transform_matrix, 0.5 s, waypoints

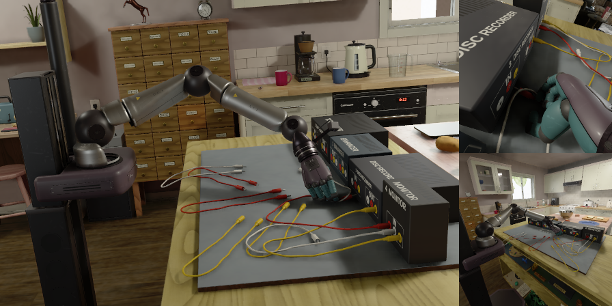R 737 -202 9, 41 -4 -91, -8 -100 0, 10, tips 17 29 106, 18 63 107, 6 43 74, -10 40 66, -21 39 59. Base. Camera 422 -1496 547, 2 96 -28, 100 -5 -8
matrix: 0.909 -0.084 0.408 0.737 -0.075 -0.996 -0.038 -0.202 0.410 0.004 -0.912 0.009; gripper: 0.010; thumb: 0.017 0.029 0.106; index: 0.018 0.063 0.107; middle: 0.006 0.043 0.074; ring: -0.010 0.040 0.066; little: -0.021 0.039 0.059
base: 0.000 0.000 0.000

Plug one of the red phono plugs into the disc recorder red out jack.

matrix: 0.909 -0.084 0.408 0.744 -0.076 -0.996 -0.036 -0.199 0.409 0.002 -0.912 0.032; gripper: 0.011; index: 0.017 0.067 0.108; middle: 0.007 0.044 0.074
